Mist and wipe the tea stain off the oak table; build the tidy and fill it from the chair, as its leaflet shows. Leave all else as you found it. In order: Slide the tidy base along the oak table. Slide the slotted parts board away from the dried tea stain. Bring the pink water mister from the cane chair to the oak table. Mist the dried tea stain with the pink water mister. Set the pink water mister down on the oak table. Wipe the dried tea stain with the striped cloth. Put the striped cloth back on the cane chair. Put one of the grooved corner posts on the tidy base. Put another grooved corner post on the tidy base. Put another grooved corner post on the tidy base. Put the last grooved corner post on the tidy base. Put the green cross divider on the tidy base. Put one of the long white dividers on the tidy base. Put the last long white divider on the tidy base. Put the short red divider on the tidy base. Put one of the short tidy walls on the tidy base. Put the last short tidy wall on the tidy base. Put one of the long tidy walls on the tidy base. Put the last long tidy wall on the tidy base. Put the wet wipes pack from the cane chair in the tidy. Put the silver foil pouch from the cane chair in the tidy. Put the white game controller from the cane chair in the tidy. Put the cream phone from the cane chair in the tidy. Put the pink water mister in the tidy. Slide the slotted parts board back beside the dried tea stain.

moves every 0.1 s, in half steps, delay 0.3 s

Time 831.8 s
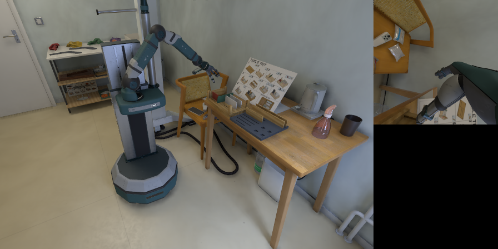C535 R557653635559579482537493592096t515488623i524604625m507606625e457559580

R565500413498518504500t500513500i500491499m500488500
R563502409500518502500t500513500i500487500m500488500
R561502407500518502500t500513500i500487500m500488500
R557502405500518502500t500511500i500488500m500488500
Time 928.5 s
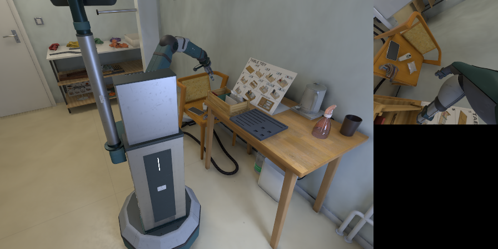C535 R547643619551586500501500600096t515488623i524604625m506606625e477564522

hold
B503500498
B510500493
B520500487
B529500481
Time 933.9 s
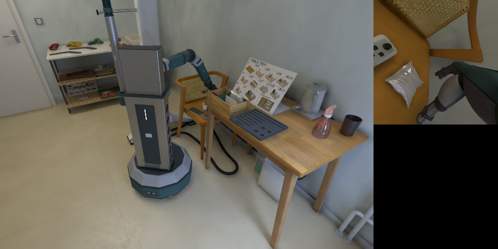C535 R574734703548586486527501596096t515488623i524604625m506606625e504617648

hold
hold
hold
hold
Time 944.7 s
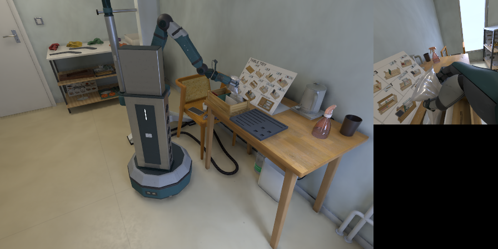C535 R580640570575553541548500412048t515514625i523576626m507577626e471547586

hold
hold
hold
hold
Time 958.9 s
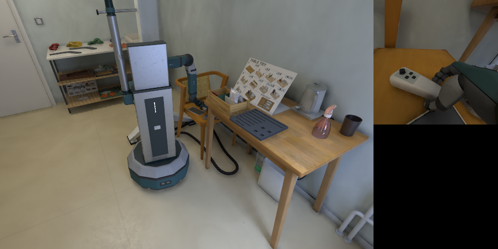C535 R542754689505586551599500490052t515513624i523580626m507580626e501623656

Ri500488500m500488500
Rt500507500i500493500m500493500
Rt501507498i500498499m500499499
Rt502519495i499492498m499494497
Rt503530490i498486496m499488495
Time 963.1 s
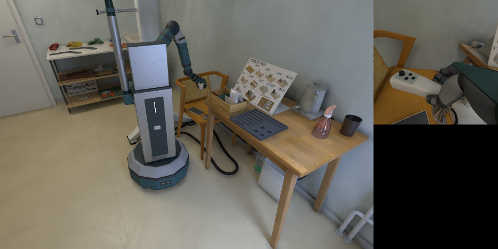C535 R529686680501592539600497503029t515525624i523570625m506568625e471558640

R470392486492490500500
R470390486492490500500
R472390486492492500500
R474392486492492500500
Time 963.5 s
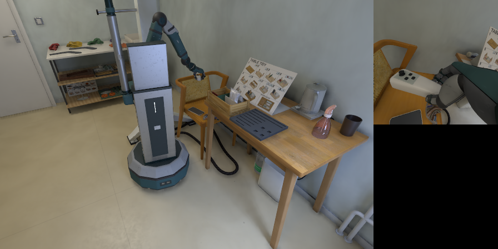C535 R524663677500594533600497509029t515525624i523570625m506568625e449545628

R474398488492492500500
R482434494496494500500
R492474498
hold
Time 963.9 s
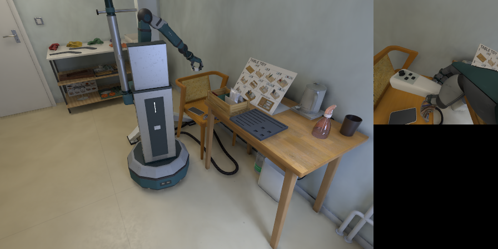C535 R518642673499596528599497515029t515525624i523570625m506568625e428541617

hold
R498498502i498484495m500487495
B497500501
B491500502
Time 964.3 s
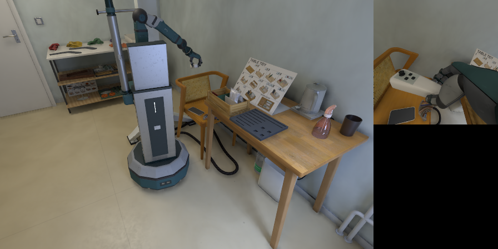C535 R517639673498596527599497516029t515525624i523570625m506568625e426541616

B483500502
B476500501
B470500501
B464500502
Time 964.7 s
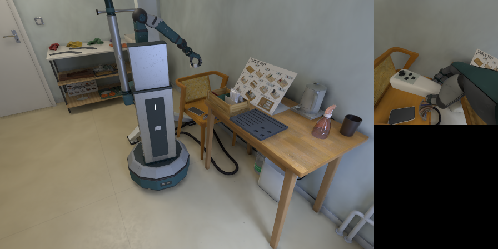C535 R517638671498596527598497517029t515525624i523570625m506568624e427541612

B458500504
B452500505
B447500507
B442500508
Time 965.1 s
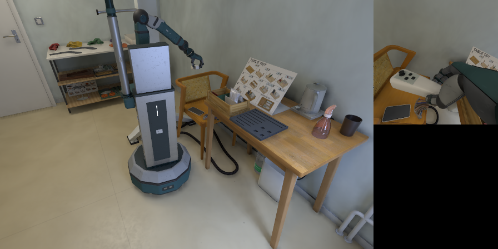C535 R521639659497596527598497519029t515525624i523570625m506568624e431541599

B437500510
B433500511
B431500512
B428500513
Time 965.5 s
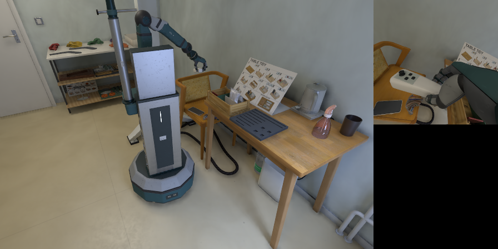C535 R526638642497596527598497521029t515525624i523570625m506568624e437541582

B426500515
B425500516
B424500516
B424499516
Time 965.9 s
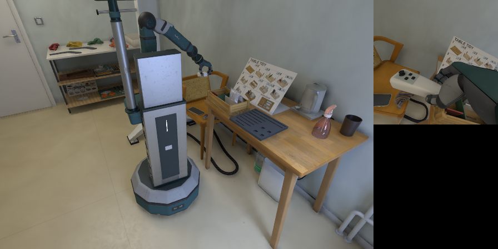C535 R534639617496596527597497525029t515525624i523570625m506568624e447541556

B425499517
B426499515
B428500514
B430500514
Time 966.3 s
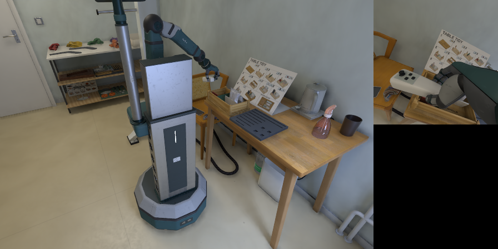C535 R545638589494596527595497530029t515525624i523570625m506568624e463541519

B434499514
B438499514
B442500511
B446500509
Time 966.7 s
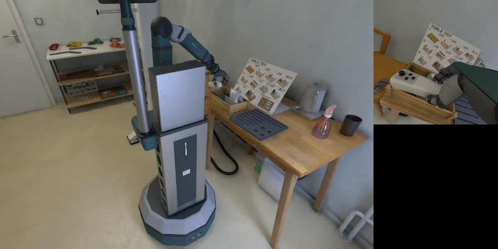C535 R554638568494596526594497533029t515525624i523570625m506568624e473541499

B452500511
B458500510
B464500508
B470500507
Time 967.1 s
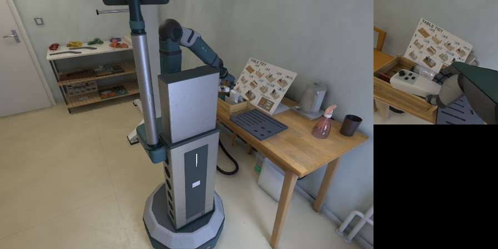C535 R563638550493596526593497536029t515525624i523570625m506568624e484541477

B476500505
B483500503
B491500502
hold
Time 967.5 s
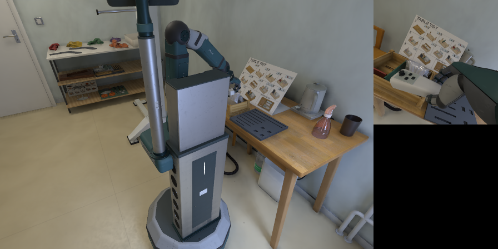C535 R568638539492596526592497538029t515525624i523570625m506568624e492541463

hold
hold
hold
R510510540500494500500
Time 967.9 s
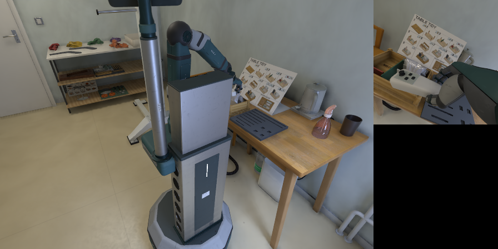C535 R569638536492596526592497539029t515525624i523570625m506568624e494541459

R523522582502490500500
R529528604502488502500
R525524598502490502500
R513514562
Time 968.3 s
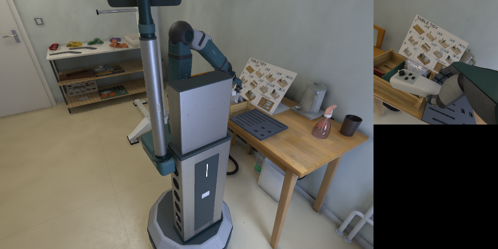C535 R572641544491596526591497542029t515525624i523570625m506568624e500541465

hold
hold
hold
R498500502
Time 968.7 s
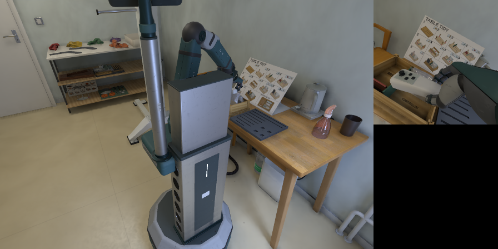C535 R576644557489596525589498546029t515525624i523570625m506568624e508543475

hold
R498502502492500508500
R498510502476498522500
R498518502472498526500
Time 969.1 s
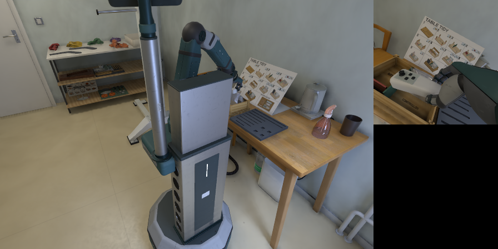C535 R575644557489596526589498546029t515525624i523570625m506568624e508543475

R498524502480498518500
R500524502492500508500
R504520502
R504518500504500496500
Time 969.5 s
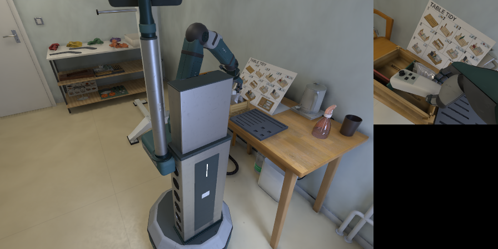C535 R574648557475596510587518545029t515525624i523570625m506568624e513545480

R500516496512500490500t504532488i499482495m499485494
R494516492518502486500
R490518490520500484500
R490522492518500484500
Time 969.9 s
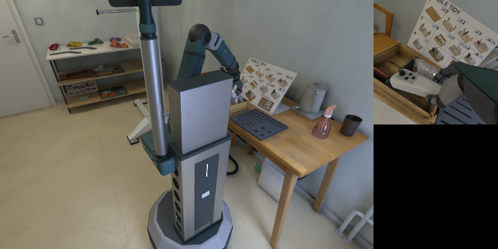C535 R575652557478597513588514546029t515525624i523570625m506568624e514546481

R492528492514500488500
R494534496510500492500t503531489i498483495m500485495
R496540498
R498540500
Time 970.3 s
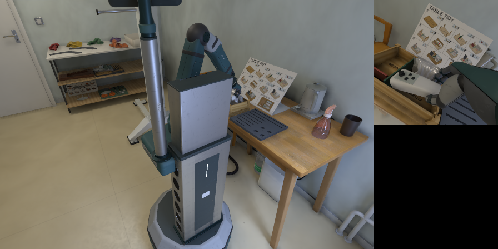C535 R574657555488596524589499546029t515525624i524569625m506568624e513545480

R500530500t503530490i498484496m499486495
R500518500t503529490
R496514500i498485496m499487496
Rt503528491
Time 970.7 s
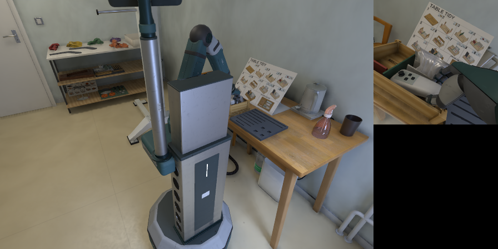C535 R574664555490596526589496546029t515525624i524569625m506568625e516547483

hold
Rt503527491i499486496
Rt501514496i499493498m499494498
Rt500501500i499500500m499500500
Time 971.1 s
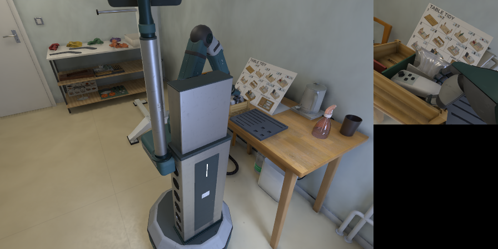C535 R574664555492596527589495546029t515524624i523569626m507568625e517548484

Rt500498500i500502500m500502500
Rt500497500i500504500m500504500
R496512502
Ri500502500
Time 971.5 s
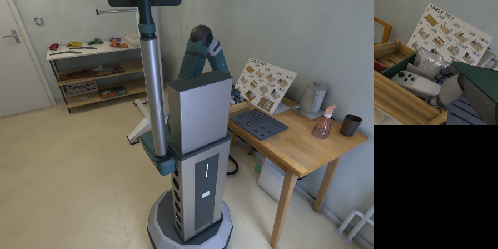C535 R574664555492596527589495546032t514522625i523570626m507569624e517548484

Rm499504502
Rm499505502
Rt500499500
Rm499506502
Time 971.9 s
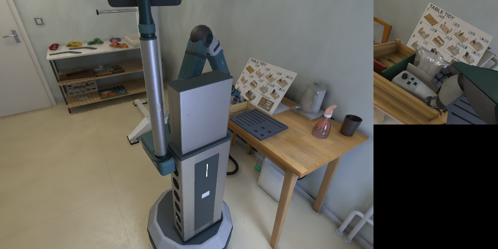C535 R574664555492596527589495546035t514521624i523573626m507569623e517548484

hold
R496502502t500498500m499507503
R494486500m498507503
R490460498m498507502
R484432496
R480416492500498502500m501497499
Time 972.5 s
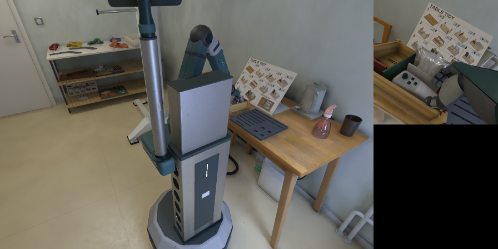C535 R574663555491596527589496546038t514520624i523573626m506573626e516547483

R480412492t501501500i500499500m501495499
R484432494498498500500m501496499
R492466498t501502500
hold
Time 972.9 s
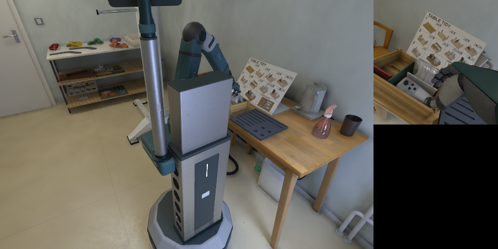C535 R570647553490596527588496546039t515519624i523573626m506574626e506543473

R500500502500500500500t500501500
R498500500
hold
B502500502
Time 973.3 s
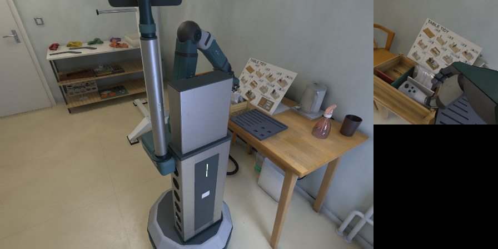C535 R569643553489596526588497547037t515521624i523572626m506572625e504542470

B508500505
R500500500 B517500510
B528500514
B537501519
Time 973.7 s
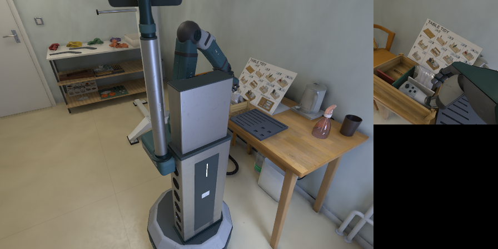C535 R569643553489596526588497548037t515521624i523572626m506572625e503542470

B545501524
B552501528
B558502530
R498502502 B564502534
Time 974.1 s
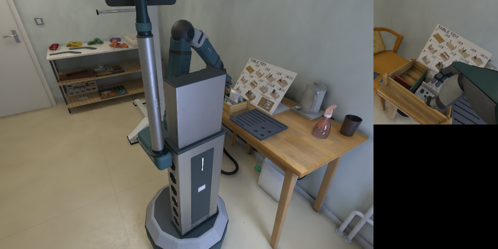C535 R557643567488596526586497552037t515521624i523572626m506572625e497542479

B568502535
B571502537
B572503539
B573503539
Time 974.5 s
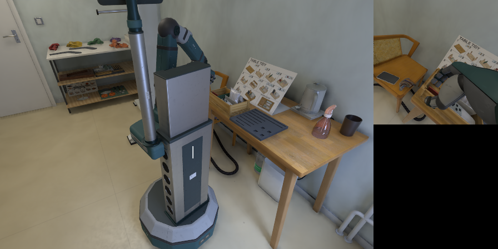C535 R528643596486596524580497560037t515521624i523572626m506572625e476542504

B571503537
B569502535
B565502533
B560502531
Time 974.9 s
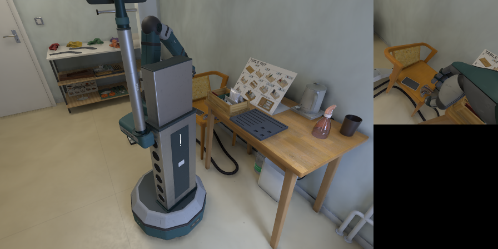C535 R498643619483596523573497568037t515521624i523572626m506572625e458542520

B553502528
B546501524
B538501519
B530501515
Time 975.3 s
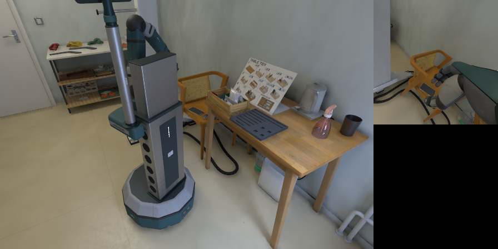C535 R463643642481596521566497575037t515521624i523572626m506572625e431542541

R502498500 B520500510
B510500505
B504500500
R500500498 B503500495
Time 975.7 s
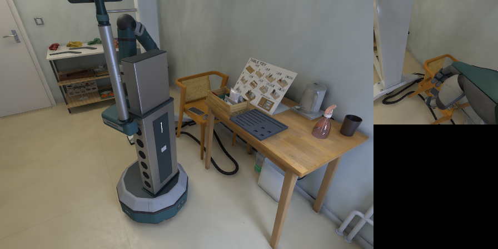C535 R446643651480596520562497578037t515521624i523572626m506572625e419542549

B505500487
B508500479
B511500471
R500500500 B514500464
